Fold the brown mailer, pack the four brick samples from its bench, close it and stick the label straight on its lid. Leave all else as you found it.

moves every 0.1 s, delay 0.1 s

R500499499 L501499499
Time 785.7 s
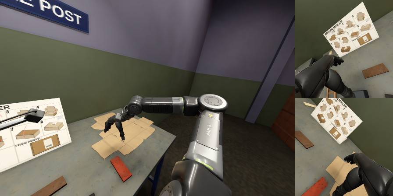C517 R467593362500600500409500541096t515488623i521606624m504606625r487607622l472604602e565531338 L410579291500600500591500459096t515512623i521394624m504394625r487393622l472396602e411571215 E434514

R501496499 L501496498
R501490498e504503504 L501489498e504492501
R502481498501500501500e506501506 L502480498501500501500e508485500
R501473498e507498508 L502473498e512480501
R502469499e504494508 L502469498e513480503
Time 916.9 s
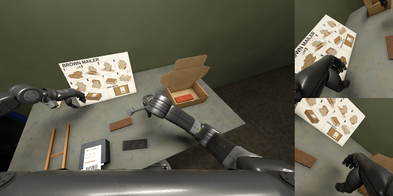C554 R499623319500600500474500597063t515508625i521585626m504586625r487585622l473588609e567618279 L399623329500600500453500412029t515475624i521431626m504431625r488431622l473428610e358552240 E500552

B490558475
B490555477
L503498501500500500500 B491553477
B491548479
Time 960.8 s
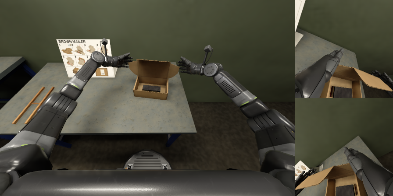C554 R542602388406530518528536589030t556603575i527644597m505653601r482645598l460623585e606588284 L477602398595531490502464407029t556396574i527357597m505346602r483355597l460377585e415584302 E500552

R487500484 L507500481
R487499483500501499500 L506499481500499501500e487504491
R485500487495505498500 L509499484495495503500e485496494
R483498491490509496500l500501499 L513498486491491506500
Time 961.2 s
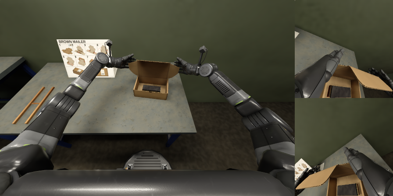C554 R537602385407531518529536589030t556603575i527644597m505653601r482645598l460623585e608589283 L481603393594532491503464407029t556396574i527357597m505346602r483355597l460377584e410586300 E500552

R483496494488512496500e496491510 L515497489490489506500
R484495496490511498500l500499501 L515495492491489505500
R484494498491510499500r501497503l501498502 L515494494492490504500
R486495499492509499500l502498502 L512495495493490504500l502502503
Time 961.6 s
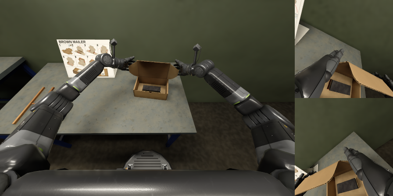C554 R532603383412539527544546577030t556603575i527644597m505653601r482645598l459625583e606586286 L485603390592539500520454414029t556396574i527357597m505346602r483355597l459376584e406582300 E500552

R490495500495507499500r500501498l502499501 L508496497r499501500
Rr500502497l502499501 L504497498498497501500
Rl501500499
Rl501500498 L501497499
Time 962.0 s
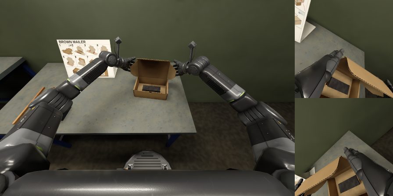C554 R530602384415542531551550570030t556603575i527644597m505653601r482644598l461621587e604586288 L487602390591542505528450418029t556396574i527357597m505346602r482356597l460377585e407581301 E500552

Rl500501498 Lr501499500
R498498499l500501497
R497498499499500500500l500502496 L501498499499499500500
R495497499495504500500l500503495 L504497498496496501500
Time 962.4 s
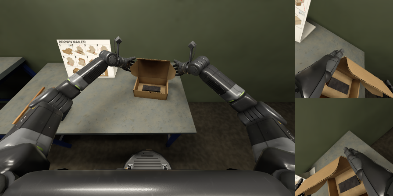C554 R530602384415542531550550571030t556603575i527644597m505653601r482644597l461621588e604586288 L488602390591542505527450418029t556396574i527357597m505346602r482354597l460377586e407581301 E500552

R492496500492508500500l500503494 L507496497493492503500
R490495501490510499500l500503494 L509495497491490504500
R489495501489510499500l499504493 L509496497490489504500
R489495501490510499500l499503493 L509496498490489503500l500501500
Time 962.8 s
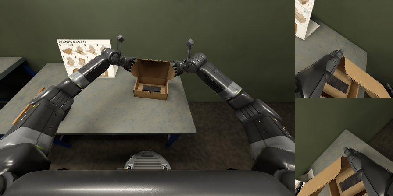C554 R527601384418546535557557560030t556603575i527644597m505653601r482645597l460624584e599585293 L490601389588546510537444426029t556396574i527357597m505346602r483355597l461377586e410577304 E500552

R489495501490509500500l499503494 L510496499490490503500
R490495502491509500500l499502494 L510496499491491503500l499500500
R490496503491509500500r500500501l500501497 L510496500491491503500l500501502
R491496505491509500500l500499501 L510496502491492502500l500501502
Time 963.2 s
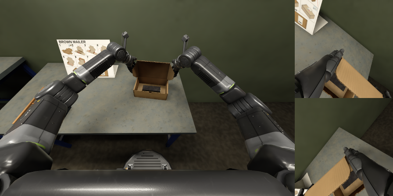C554 R524600385422550538563563545030t556603575i527644597m505653601r482645597l459628576e593582298 L494600390585551515548437439029t556396574i527357597m505346602r483355597l460376584e416574307 E500552

R492496508491508501500r500499501l501497506 L509496506491493502500
R493496510491507501500r500501499l501497507 L509496507491493501500
R493497509493506501500r500501499 L509497507493493501500l499501501
R491499504503506500500r500499500l500498503 L509499501503494500500
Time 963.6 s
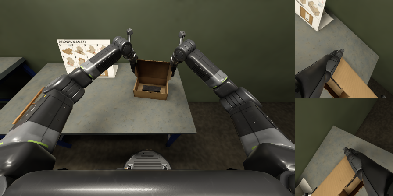C554 R521599389426554540566568530030t556603575i527644597m505653601r482646596l460626581e585579303 L497600392582554517555431452029t556396574i527357597m505346602r483355597l461376584e424570311 E500552

R491502497513505499500r500499500l500497504e504509495 L508502494513495498500
R492507487519503498500r500501499l501497504 L505507484519497497500l500502502e474520487
R492509480520501498500r500500501l501496505 L502509478520499496500
R492511476520500497500r500499502 L502511475520500497500l501502502
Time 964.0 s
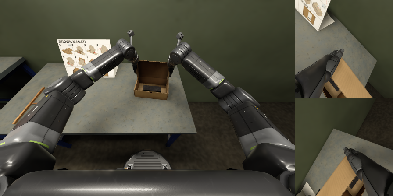C554 R520600389429550550569563534030t556603575i527644597m505653601r482646596l459624583e588582301 L498600392582550528557437447030t556396574i527357597m505346602r483355597l459377584e419574309 E500552

R492512477520500497500r500499501 L502512475520500497500l501502502
R492513477520500498500r500501498e507530477 L502514475520500496500
R492513478519499498500l500498502e502536474 L502514476519501496500
R492515478520499498500t499501500r500501499e497541470 L503516476519501496500t499500500l501502502e490539472
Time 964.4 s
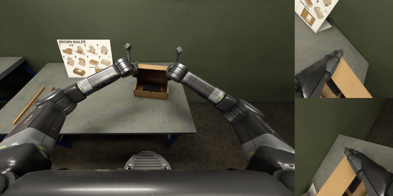C554 R518604380431536563572548550030t556603575i527644597m505653601r483644599l460622586e594595291 L497604383583537541555452431030t556396574i527357597m505346602r483355597l460378585e407586299 E500552

R492516479520500498500e493542467 L503517477520501497500e497546467
R492518480520500498500t499501500r499502497e490541464 L503518478520501496500l500502503e503552461
R493518482518499497500t499501500r499503496l500499501e489537464 L502518480519502498500t498500501l500502503e506549460
R495517484513494493500r500502497e495527469 L501517483515506503500l500501502e502534468
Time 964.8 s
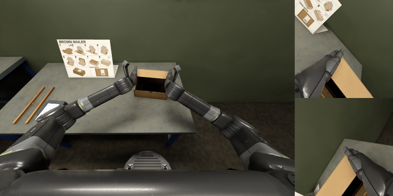C554 R517610373432522570573531561030t557603574i527644597m505653601r482645598l460622586e592609277 L496610376585523548553469421030t556396574i527357597m505346602r483355597l461378586e406603286 E500552

R497514487507490488500t498501500r500502498e502515477 L499515486510510509500t498499501l499500500e493511483
R500511490502487485500t499500500r500502497l500500501e510503486 L497512489507513513500l499500500
R502511490500486484500t499500500r500502497l500500501e517492494 L495511491505514515500t498499500l500501501
R504510491500486484500r500499500l500499500e523484500 L494511492504514515500l500501500
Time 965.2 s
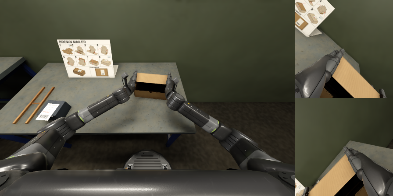C554 R517615368427527563567514573030t556604574i527644596m505653601r482646596l460622586e596611271 L495615371588528539544486411030t556396574i527356596m505346602r483355597l460378586e401602283 E500552

R505509491500486484500r500498502l500501498e524479504 L493510492504514515500l500499499
R505508492499486484500t498501501l500501498e523477506 L492510493504514516500l500498498
R505508492499486484500e521475507 L493509493503514516500
R505508493499486483500 L493509494503514516500t496499501
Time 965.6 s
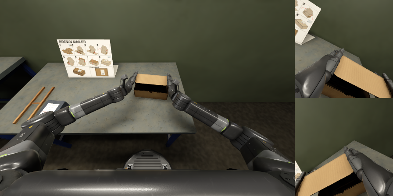C554 R519619365424543549555502583030t556604574i526645595m505653601r482645597l461621588e604603273 L492619368586544526529499404030t557396574i526356596m505346602r483355597l460377585e394592287 E500552

R504508493499486483500 L494508494503514516500i501501502
R504507493499485483500i502498502 L495508494503514516500t496500502
R503507494498485483500 L496508494503515517500
R501506495498485483500i504497503 L499508494503515517500i503502502
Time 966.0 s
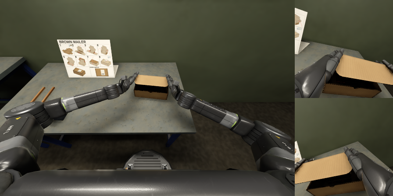C554 R522623362428559536540492591030t556604574i524645595m505653601r482645597l461621588e611594275 L488623367579560515513508401031t555396574i525354594m505346602r483355597l460377585e391580291 E500552

R499506496498485482500i504497504 L502506495502516517500t497500502
R496505496497484482500t498500502i505497504 L505506494502516517500t497500502i505502502
R493503496497485483500 L507505494502515517500i505504505
R490503497497488488500i506495505 L509504494501512512500t498501502
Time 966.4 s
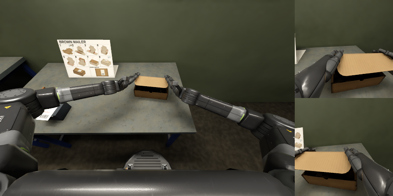C554 R525625360438574525524488596030t556604574i523646594m505653601r482645597l461621588e613586280 L485625366567574506495512401030t554395574i523354594m505346602r483355597l460377585e391567296 E500552

R490502498t500500501i507495505 Lt500501501i505505506
Rt501500499i502498501m500499501r502499502 Lt503500499i500501501r501501501
Rt501500499i499502498m500499502 Li498499498r501502502
Rt501500499i497503497m500499502r503497504 Lt502500499i498498497
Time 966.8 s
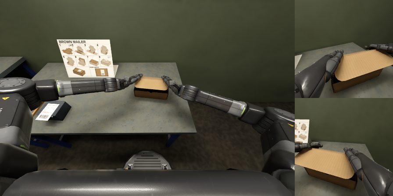C554 R523626359442579519516488598028t556604575i530640600m504653601r480647595l461621588e612584281 L487626364561579502487512402029t555396575i529359599m504346601r481353595l460377585e393563298 E500552

Rt499500500r503498502 Lm500501501r502503504
Rt500500499r504498502 Li499499499e499506498
Rt500501500r504497503 Lm500501500r502504504e498515495
Rm501499501r504497504 Le497521493
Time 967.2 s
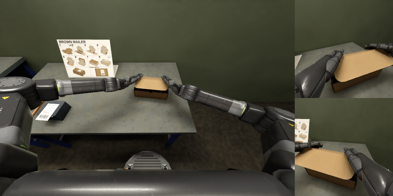C554 R523626359442579519516488598029t555604574i527643597m504653602r481646595l461621588e612584282 L487626364561580502486512402029t555396574i527357597m504347602r482353595l460377585e393566297 E500552

Rm501500500r504496504e500496502 Lr501504505e497522492
Rt500499500r504496505 Le498524491
Rt501500500 Le499526490
Rt500500501 Lr501504505e501527490
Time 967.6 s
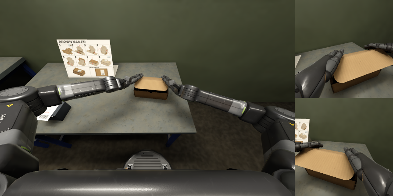C554 R523626359442579519516488598029t555604574i527643597m505653602r482646596l461621588e612583282 L487626364560580501486512402029t555396574i527357597m504347602r483354596l460377585e392575294 E500552

Rr504496505 Lr501505505e502528489
Rt499500500r504495506 Le504529489
Lr500505505e506530488
L502499501499500501500e509525492
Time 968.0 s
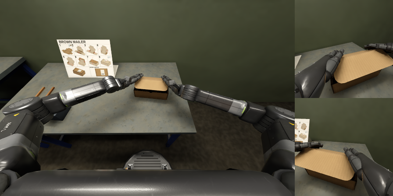C554 R523626359442580519516488598029t555604575i527643597m505653602r482646596l461621588e612583282 L487626364560580501486512402029t555396574i527357597m504347602r483355597l460377585e393585290 E500552

L506493512497502504500e516507509
L511490524495505508500
L516495529494508513500r500502502
L518504527493509516500r499497497
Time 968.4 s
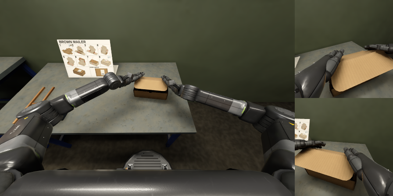C554 R523626359442580519515488598029t555604574i527643597m505653602r483645597l461621588e612583282 L490624370555584495481507402029t555396574i527357597m504347602r483359601l460377585e402584297 E500552

Rr502496504 L519511524492510518500
R499495497500498500500 L518514521492509517500
R501478491500492496500 L515521510493508515500r500499499
R501462482500487492500 L510526500495507512500
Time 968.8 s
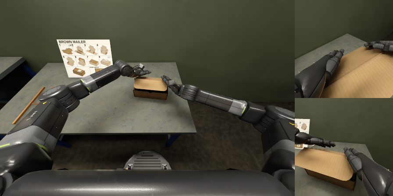C554 R522625359442580518514488598029t555604574i527643597m505653602r484644599l461621588e613581282 L496629378533592480469491406029t556396574i527357597m504347601r482356598l460377585e420579308 E500552

R497458472500484490500r500498502 L504519496
R489470463500483489500r498501499e508469503 Ll500499499
R480485458500483489500r498503497
R474496454500483489500r498503497
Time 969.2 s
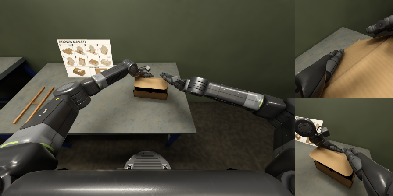C554 R521612347451587508492487599029t555604574i527643597m505653602r484642600l461621587e617569283 L498635378524594476465485408029t556396574i527357597m504347602r482355598l460374582e425579309 E500552

R471501452499483489500r499502498
R473502455499485490500 Ll499502502
R482501470500490494500
hold
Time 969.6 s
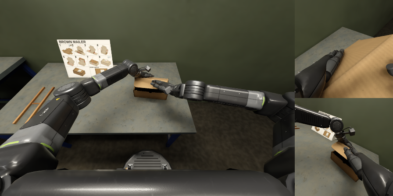C554 R511613330463593498470490595029t556604574i527643597m505653602r483645598l461621587e613569287 L498635378524594476465485407029t556396574i527357597m504347601r482355598l460375582e425579309 E500552

Ll500504504
Rl499502497 Ll500505505
hold
R500502499 Ll500504504
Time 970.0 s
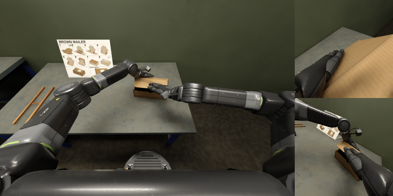C554 R510613328463593498468490594029t556604574i527643597m505653602r483645598l460622587e613569287 L498635378524594476465486408029t556396574i527357597m504347601r482355598l460376583e425579309 E500552

R500508498500499500500l500502498 Ll500504505
R500517499
R500524502e498509499 Ll501505506
R500523505l500502498 Ll501504505
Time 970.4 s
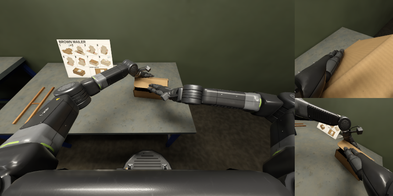C554 R511618328463593497467490594029t556604574i527643597m505653602r483645598l460623586e613572286 L498635378524594476465486408029t556396574i527357597m504347601r482355598l459376583e425579309 E500552

R501518507r500500499 Ll501505505
R501513509r499500500 Ll501505506
R501511512r499499501
R501509514 Ll501505506
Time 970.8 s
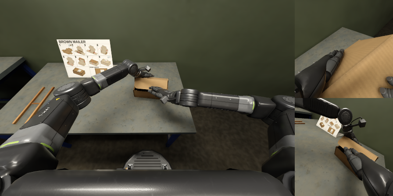C554 R511624332463593497467490594029t556604574i527643597m505653602r483645597l460624585e612574286 L498635378524594477465486408029t556396574i527357597m504347601r482355598l460376584e425579309 E500552

R501508515 Ll501506506
R501506515r498500500
R501504516r498501499 Ll501506506
R501504511 L499504496501499499500l501506507
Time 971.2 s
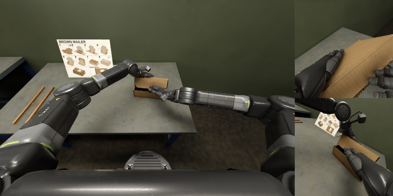C554 R512627337463593498467489594029t556604574i527643597m505653602r483644598l460624585e611574287 L498635378524594477465486407029t556396574i527357597m504347601r482355598l460377584e425579309 E500552

R500506503r498501498 L499508496505499499500
R499508495r497502498 L499511496508499498500
R498509492r497502497 L499512495510500498500
R498508492 L499512496510500497500
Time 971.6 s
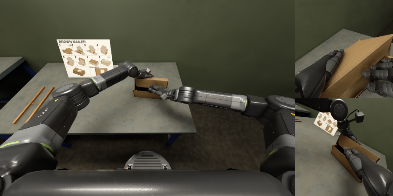C554 R512630338463593497467490594029t556604574i527643597m505653602r483644599l460624585e611576287 L498637379525596485465494407029t556396574i527357597m504347601r482355598l460377585e421581307 E500552

R499506492 L500513496510500497500
R499505492 L499513497510499497500
R499503492r498504496 L500514497512499497500e491514490
R498502493r498504495 L500514497512500497500l501505505
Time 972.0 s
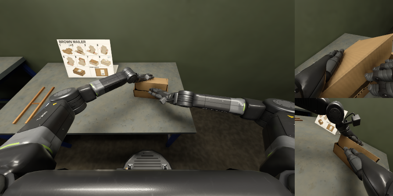C554 R512633336463593497467490594029t556604574i527643597m505653602r482642600l460624585e611578286 L498639379526597498464507407029t556396574i527357597m504347601r482355598l460378586e419584305 E500552

R499501494r498504495 L500514497512500496500
R503493493503500499500 L500511497508500497500
R511480490507500499500r500502498 L500508497
R514477498511500499500e515490488 Ll501505505
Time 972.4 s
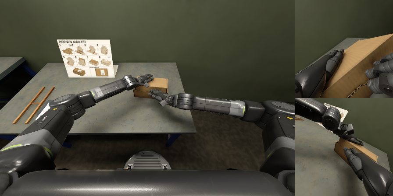C554 R512633333464593499467488594029t556604574i527643597m505653602r480646595l460624585e613578284 L498643380528595514465524409029t556396574i527357597m504347602r482355598l460377585e417590301 E500552

R513485513513500498500r502499502
R508495519510500498500r502498503
R504498513505500499500
hold
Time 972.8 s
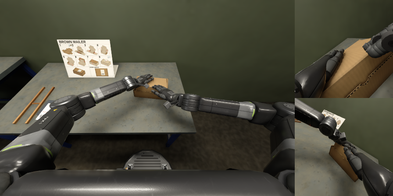C554 R517628337466593512467476591029t556604574i527643597m505653602r482646597l460624585e615577282 L498643380528595514465524410029t556396574i527357597m504347602r482355598l460377585e416590301 E500552

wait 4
R499499499
hold
hold
R498505500501500500500 L498498499
R495511501502500500500 L494491501
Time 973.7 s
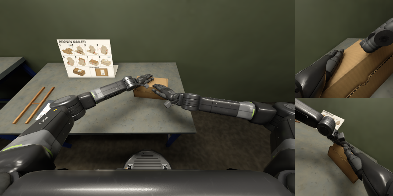C554 R517628338466593513467475591029t556604574i527643597m505653602r483645598l460624585e615577282 L498643380528595514465524410029t556396574i527357597m504347602r482355598l460378585e416590301 E500552

R489516502503500500500 L484479503l501504505
R483516502503500500500 L472470502l500503503
R483520501503500499500 L459470498l499498498
R488522500503500499500r500499500l499500500 L451479490501500499500l499496496e458483485
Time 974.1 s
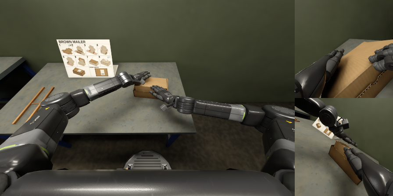C554 R512634339466592517467472590029t556604574i527643597m505653602r482646596l460624584e610584283 L489634381529595513465523409029t556396574i527357597m504347601r482355598l461381590e408585300 E500552

R494523500 L448488481503498499500l499496496
R498520500r500499501 L450492473506497500500
R500516500r500500501l500499500 L452495468507496500500l500499499
R500512499r500500501 L452495467508496500500
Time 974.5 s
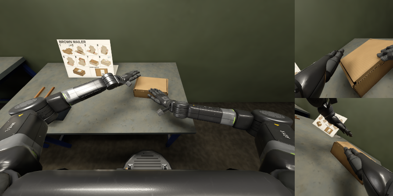C554 R511643339466592519467470589029t556604574i527643597m505653602r483646596l460624584e608590282 L470631373529594521468530410029t556396574i527357597m504347602r482355598l460377586e390583288 E500552

R500506499r500499502 L454495468508496500500
R500502499r500499501l500500499 L453495468508496500500
R500494499r500501499l500500499 L453495468508496500500
R501485498r500499500l500500499e504488505 L452495467508496500500
